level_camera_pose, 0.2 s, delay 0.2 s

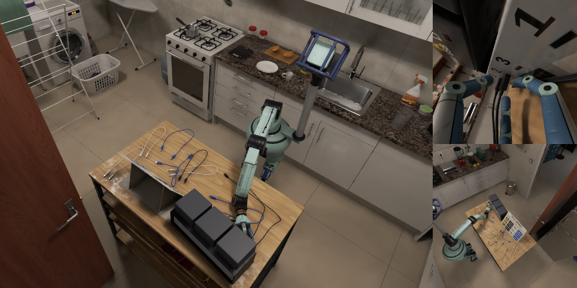R 246 1518 744, 7 2 -100, 8 100 3, 40, tips 0 -31 146, 21 14 146, -22 15 145. Base. Camera 1574, 4 72 69, 100 -6 0
R561880436507502400508600503040t500500500i500500500m500500500 B500500500

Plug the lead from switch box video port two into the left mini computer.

R562878444508506400502600506046i504502500m496501501
